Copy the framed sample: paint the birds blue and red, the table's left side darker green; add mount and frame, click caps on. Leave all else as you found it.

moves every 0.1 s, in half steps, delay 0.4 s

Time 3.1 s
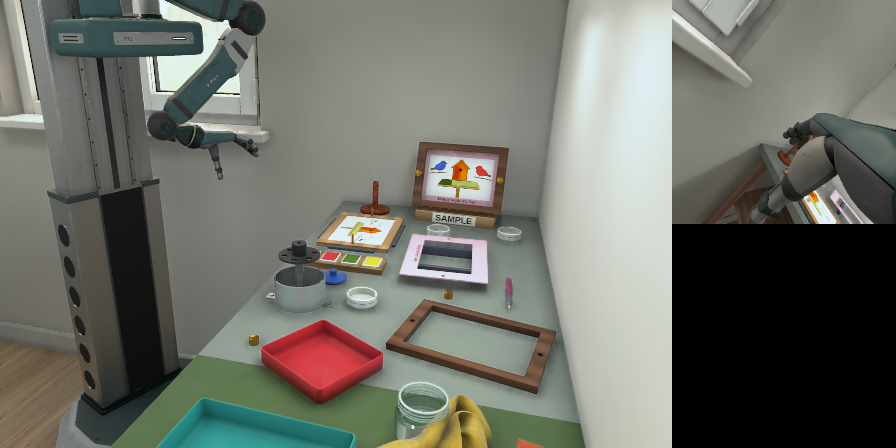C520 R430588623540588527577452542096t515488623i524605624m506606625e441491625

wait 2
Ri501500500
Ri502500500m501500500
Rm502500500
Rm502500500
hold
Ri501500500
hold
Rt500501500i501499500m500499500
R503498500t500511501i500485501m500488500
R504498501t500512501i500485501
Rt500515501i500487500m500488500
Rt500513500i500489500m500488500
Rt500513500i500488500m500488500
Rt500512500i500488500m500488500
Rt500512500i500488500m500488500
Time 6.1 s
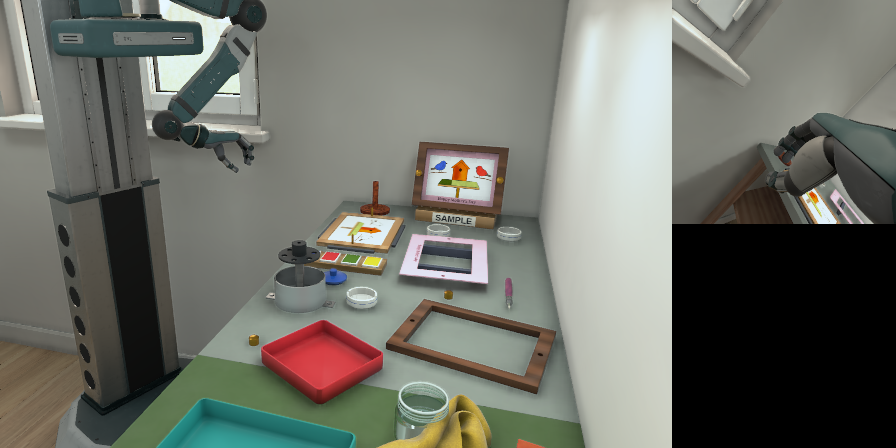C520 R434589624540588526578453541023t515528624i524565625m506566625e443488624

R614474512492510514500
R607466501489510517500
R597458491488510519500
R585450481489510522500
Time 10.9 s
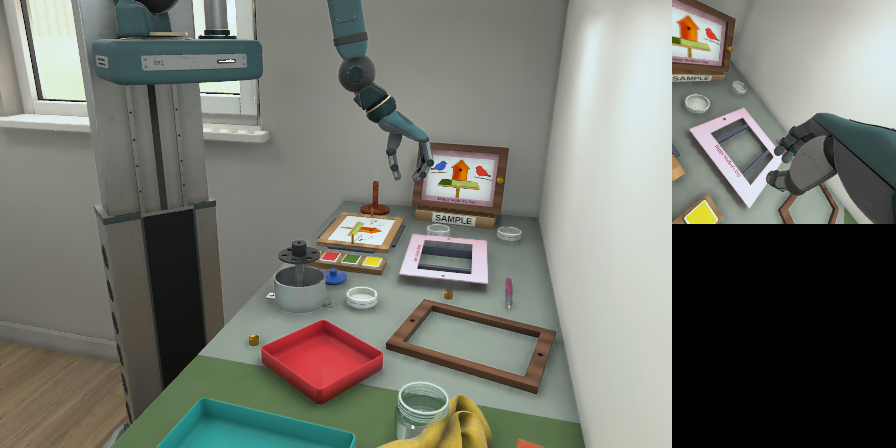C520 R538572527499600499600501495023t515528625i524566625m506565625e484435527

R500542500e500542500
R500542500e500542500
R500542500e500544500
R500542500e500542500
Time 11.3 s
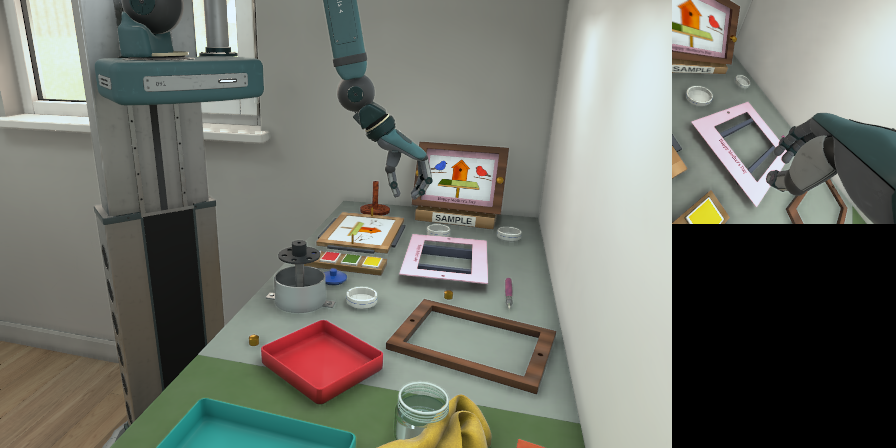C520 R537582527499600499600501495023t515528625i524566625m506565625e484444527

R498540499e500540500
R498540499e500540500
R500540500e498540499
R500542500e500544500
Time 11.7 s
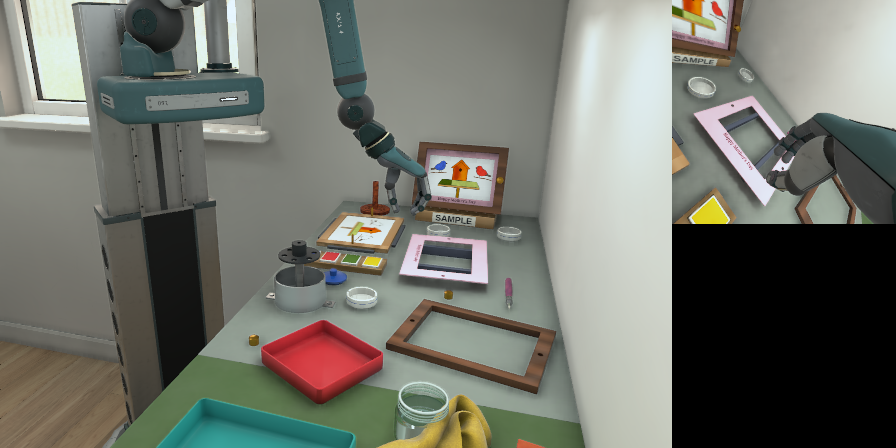C520 R538591527498600499600501495023t515528625i524566625m506565625e484453527

R500540500e498542499
R500534500e496536501
R500524500e494528500
R500512500
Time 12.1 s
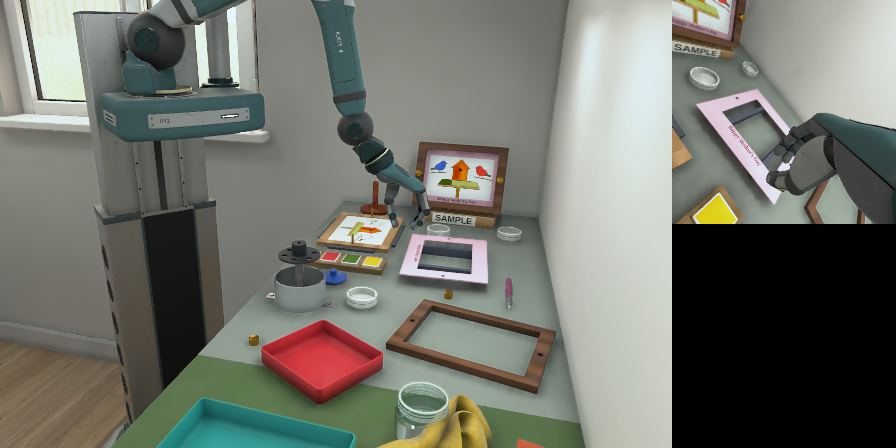C520 R537599527498600499600501495023t515528625i524566625m506565625e484462527

hold
hold
hold
hold
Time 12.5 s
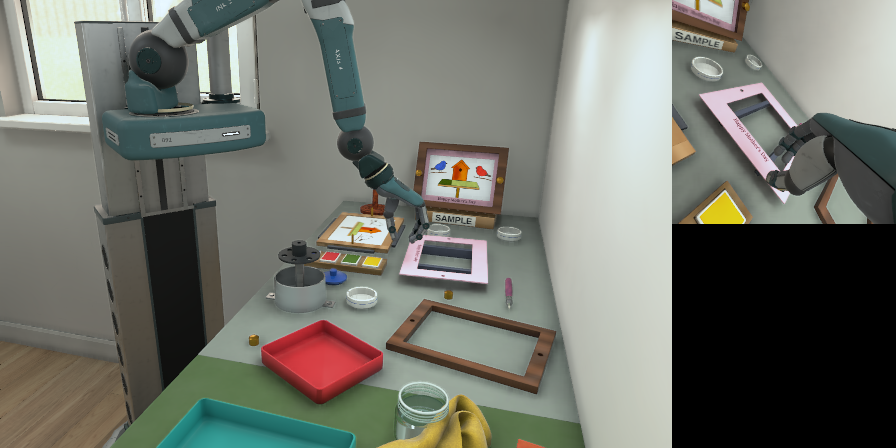C520 R537606527498600499600502495023t515528625i524566625m506565625e483469527

R513500492500502500500
R532500482500504500500
R553500470500506500500
R569500461500506500500
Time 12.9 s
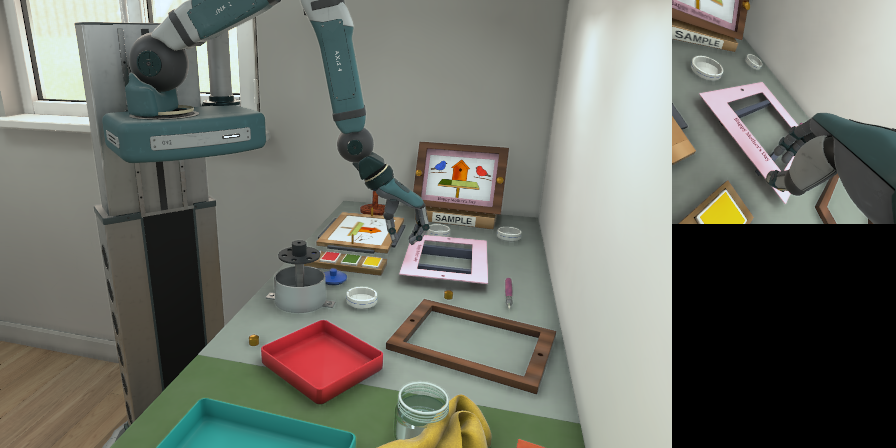C520 R538607527498600499600502495023t515528625i524566625m506565625e483469527

R583500453500508500500
R593500449501508498500
R596500446499508497500
R597500444499506497500
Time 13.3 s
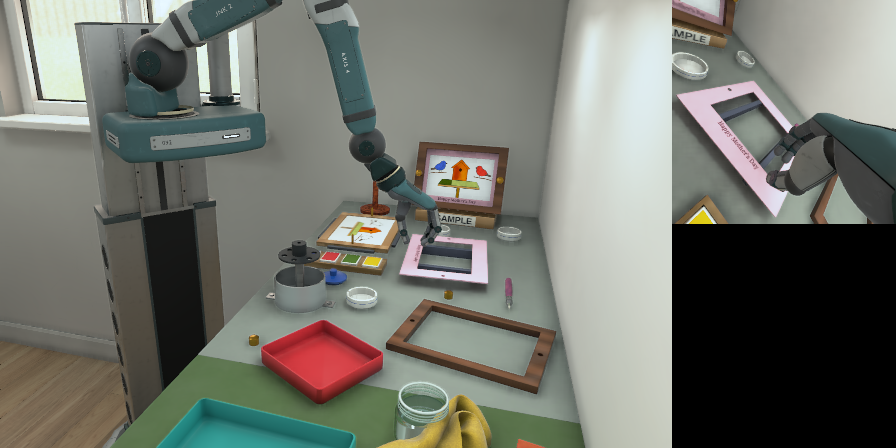C520 R545607523498600500600502492023t515528625i524566625m506565625e484471525

R597500444500506500500
R594500447500506500500
R585500452501506498500
R570498459
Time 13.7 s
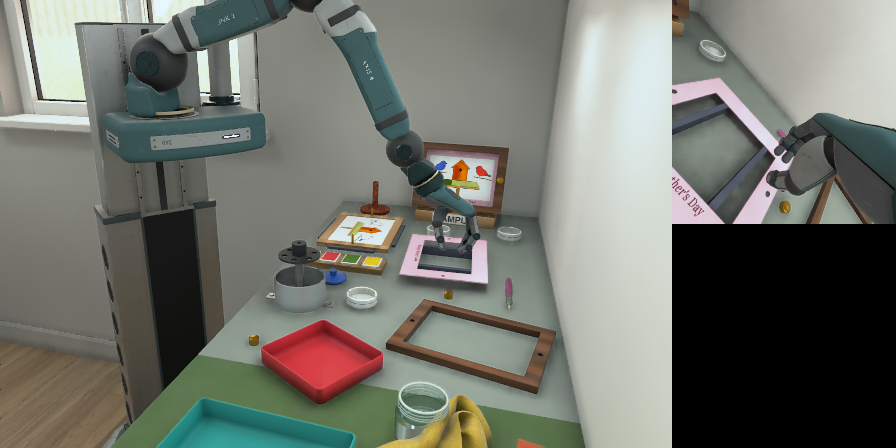C520 R564607513499600500599501486023t515528625i524566625m506565625e487479521

R551498470499502497500
R535500481499502497500
R517500489
R506500496
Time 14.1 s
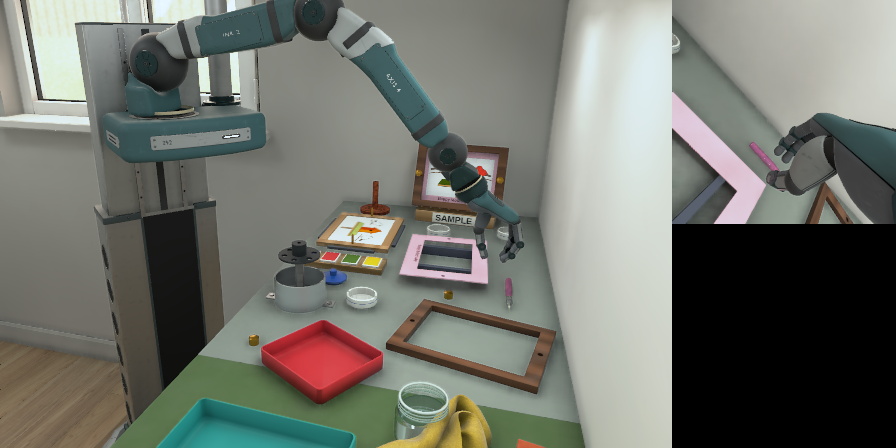C520 R583607503498600500598502482023t515528625i524566625m506565625e491492517

hold
hold
hold
R500512500t500499500m500501500
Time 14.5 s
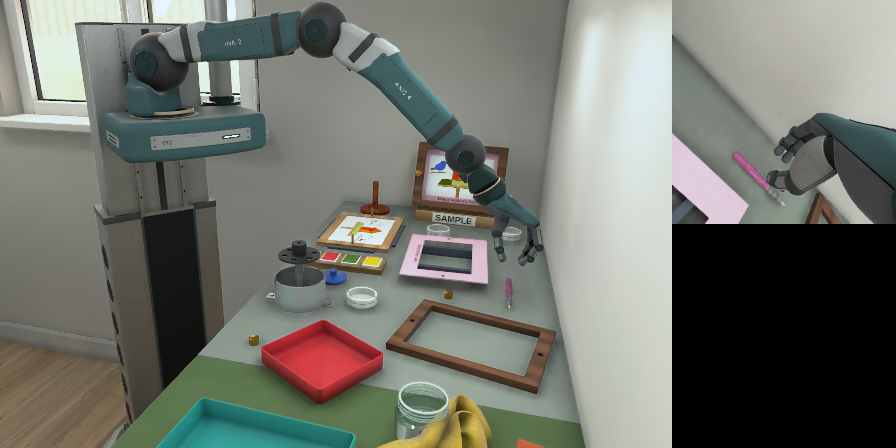C520 R589607499499600499598501481023t515528625i524566625m506565625e493499515

R499524497
R499540497
R501548498
R500550500
R500546500
R498536499
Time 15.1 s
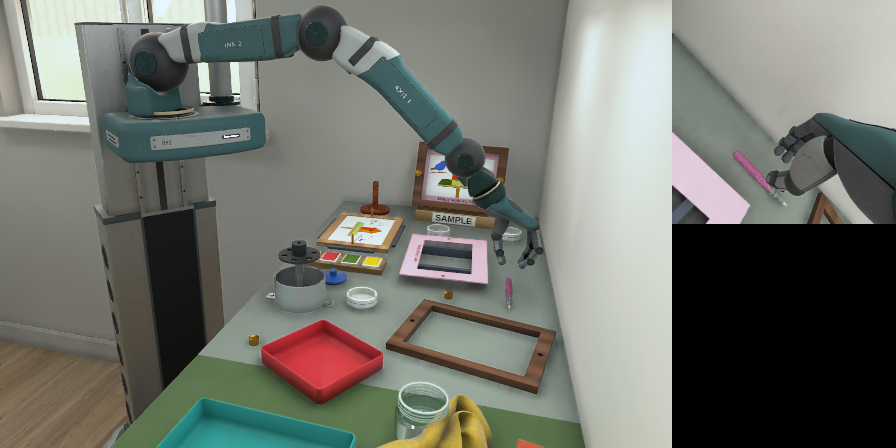C520 R589609499499600499598501481023t515528625i524566625m506566625e493501515

R498526499
R500518500
R500514500t500506500i500495500m500495500
R500508500
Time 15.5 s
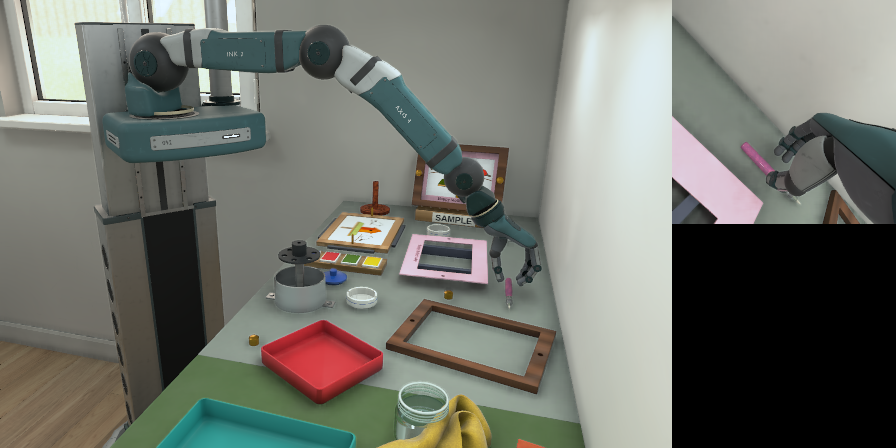C520 R590619499499600499598501481024t515527625i524566625m506566625e494510515

R500506500i500495500m500495500
Rt500505500i500495500m500495500
Rt500505500i500495500m500495500
Rt500500499i500500499m500495500
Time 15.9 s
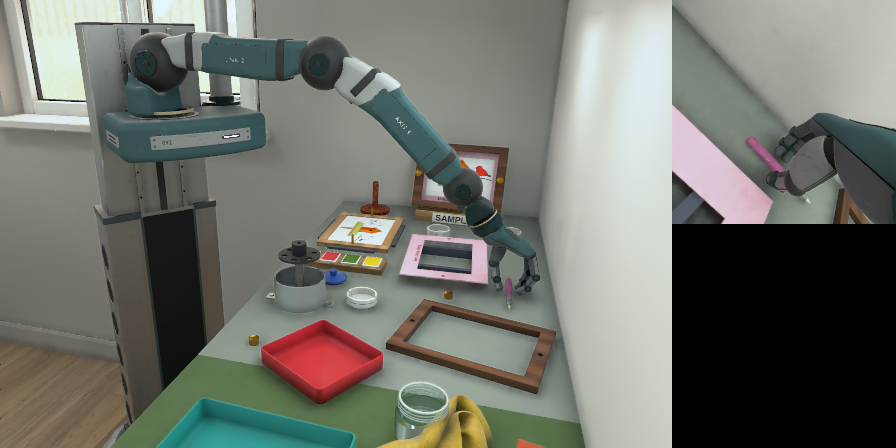C520 R589623499499600499598501481022t515528625i524565625m506566625e494514515

Rt500502499i500498499m500499499
Rt501508497i499496499m500497498
Rt501515496i499493499m500495497
Rt502518495i498492498m500493497
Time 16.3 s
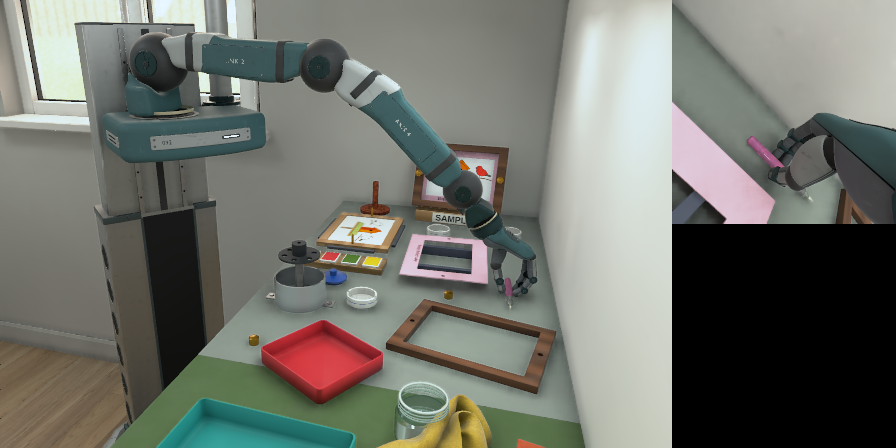C520 R590624499499600499598501481011t515534625i524560626m506559626e494515515

hold
Ri498491497
hold
R498498499
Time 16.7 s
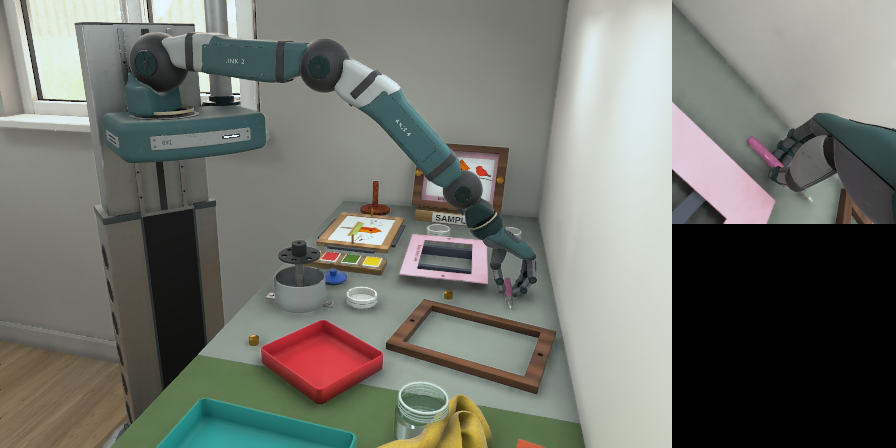C520 R590624499499600499598501481009t515535624i524559626m506558625e494515515

hold
R501498498
R500496500
R500488500
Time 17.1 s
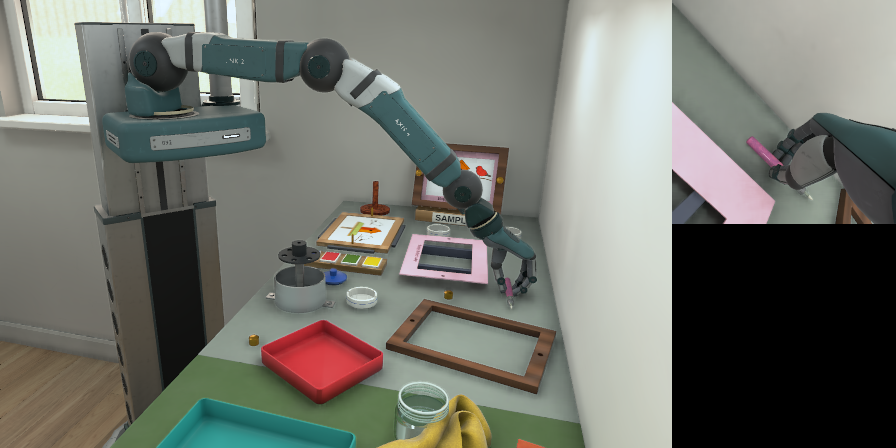C520 R590624499499600499598501481008t515536624i523559626m507558625e494515515

R500470500
R496454494
R484446473500506500500
R468452446500510500500
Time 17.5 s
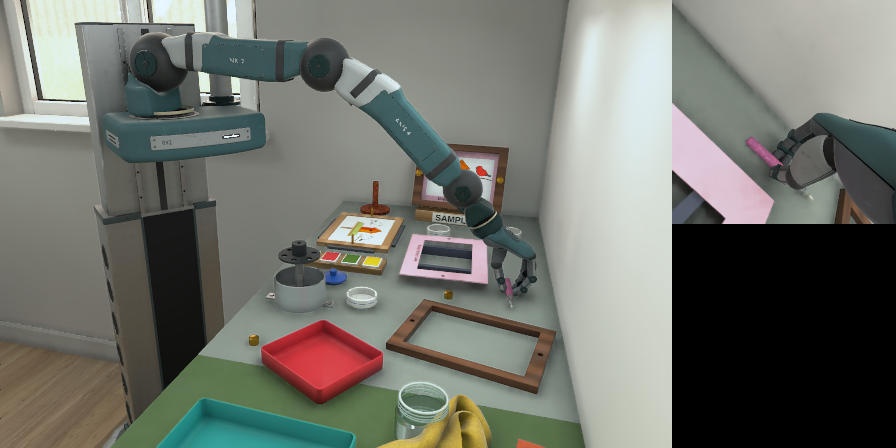C520 R589623499499600499598501481008t515536624i523559626m507558625e494514515

R454466422501514498500
R447478406499516497500
R441486400499518497500
R439488397499518497500
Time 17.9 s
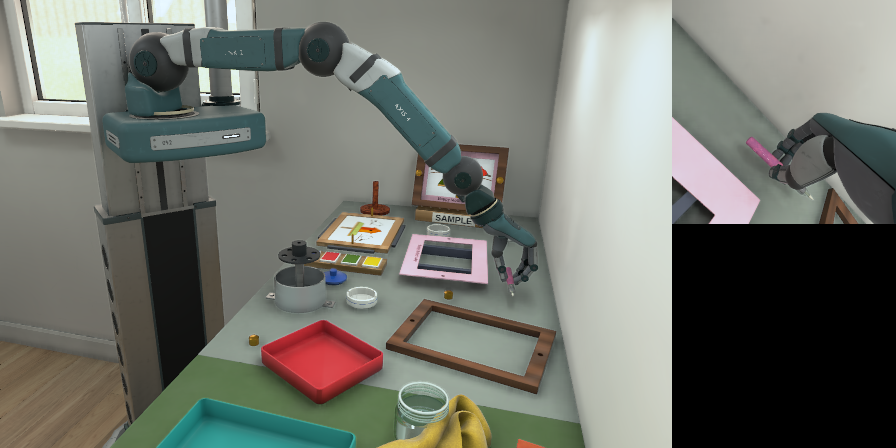C520 R588615497499600499598500480008t515536624i523559626m507558625e493506514

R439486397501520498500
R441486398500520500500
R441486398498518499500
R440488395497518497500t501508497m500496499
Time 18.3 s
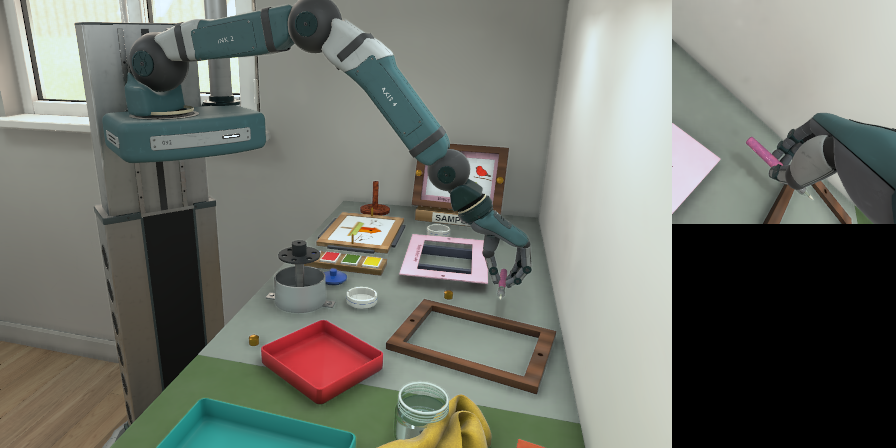C520 R580610482501600499596499471008t515536624i523559626m507558625e489496505

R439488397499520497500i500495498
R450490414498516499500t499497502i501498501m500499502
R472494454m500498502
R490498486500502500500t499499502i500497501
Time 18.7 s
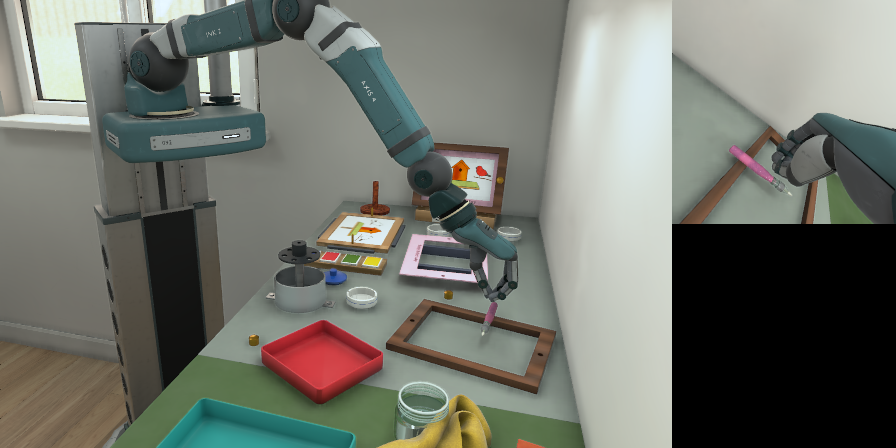C520 R568608461502600499591498458000t516545622i523554624m506553623e484491495

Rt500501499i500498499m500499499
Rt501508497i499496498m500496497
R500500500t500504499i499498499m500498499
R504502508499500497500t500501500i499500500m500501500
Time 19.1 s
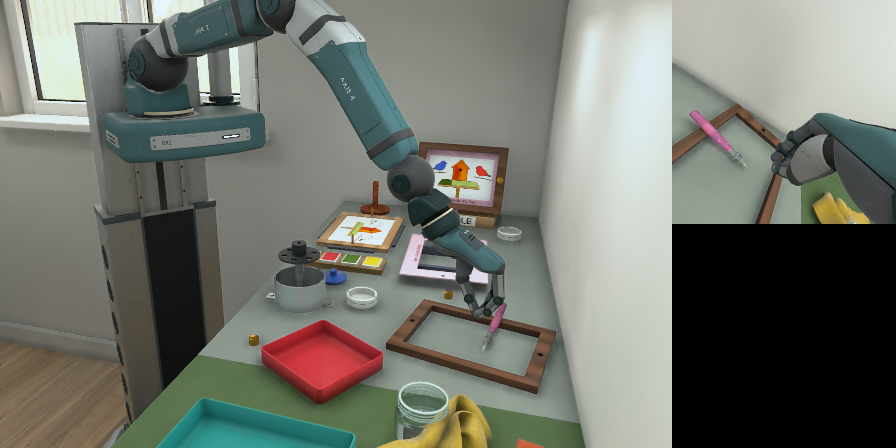C520 R557605443503600497585496447000t515542624i524553625m506552625e479488488

R510502519500502494500t500494501i500506501m500507501
R519506530500502487500t500488500i501511500m500512500
R526508539500502481500t499487501i501513501m500512501
R531512550500502477500i500508500m500508500
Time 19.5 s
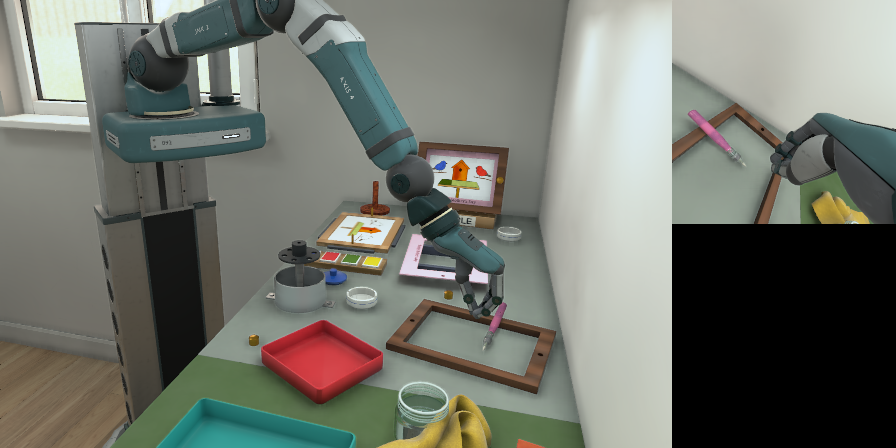C520 R557605443503600497585496447000t516543623i524552625m507551624e479488488

R535510555501502473500t500495500
R533510555501502475500
R529510549502502477500
R523510536502502482500
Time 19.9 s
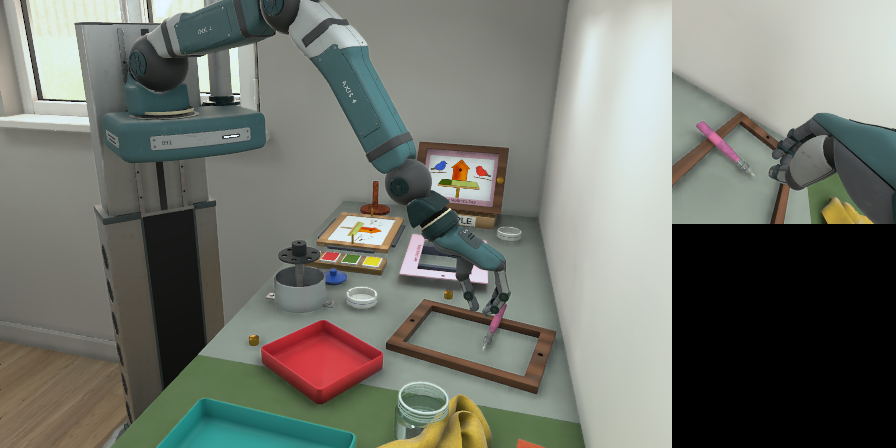C520 R561606448511599497583489446013t515534624i524561626m507561625e481489490

R516506525502500488500
R510502514500500494500
hold
hold
